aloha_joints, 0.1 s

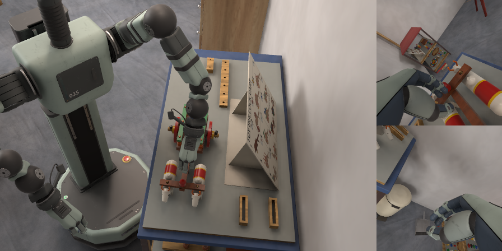R joints 132 63 47 125 46 15 -50, 481 -244 178, 6 1 -100, 96 28 6, 9, tips 13 29 105, 20 50 105, 6 51 105, -8 34 55. L joints 136 -3 -13 111 -42 -2 -45, 496 132 148, -1 -1 -100, -63 78 -1, 19, tips 13 -23 105, 20 -54 106, 5 -57 105, -8 -34 55. Torso joints 735. Base. Camera 996 -286 1171, -47 41 -78, 63 77 2
[2.382, -0.058, -0.227, 1.932, -0.735, -0.028, -0.789, 0.24, 0.013, -0.023, 0.105, 0.020, -0.054, 0.106, 0.005, -0.057, 0.105, -0.008, -0.034, 0.055, 2.310, 1.099, 0.817, 2.190, 0.799, 0.265, -0.881, 0.11, 0.013, 0.029, 0.105, 0.020, 0.050, 0.105, 0.006, 0.051, 0.105, -0.008, 0.034, 0.055, 0.735, 0.000, 0.000, 0.000]

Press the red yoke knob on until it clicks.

[2.441, 0.012, -0.329, 2.054, -0.803, -0.073, -0.977, 0.11, 0.013, -0.029, 0.105, 0.020, -0.046, 0.106, 0.005, -0.051, 0.105, -0.008, -0.034, 0.054, 2.241, 0.941, 0.851, 2.163, 0.713, 0.243, -0.863, 0.00, 0.013, 0.034, 0.105, 0.020, 0.045, 0.105, 0.006, 0.046, 0.105, -0.008, 0.034, 0.055, 0.735, 0.000, 0.000, 0.000]
